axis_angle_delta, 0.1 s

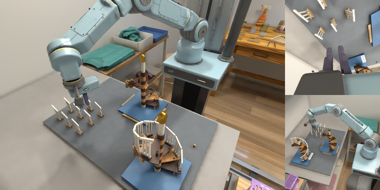R 710 -157 161, 0 1 -100, -95 31 1, 13. Base. Camera 939 285 566, -63 -45 -64, -57 82 -1

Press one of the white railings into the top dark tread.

position: 2.9 -1.4 -2.8; rotation: -0.03 -0.05 1.00 11.5
